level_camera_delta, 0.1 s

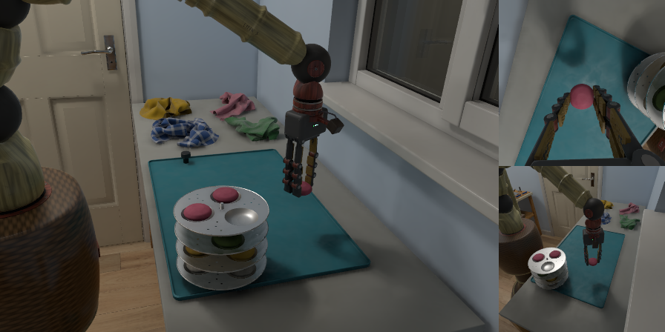R 134 474 909, 1 100 1, -73 1 -69, 46. Base. Camera 617, 1 43 90, 100 -3 0

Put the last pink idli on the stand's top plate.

R472477462499496500499 B500500500
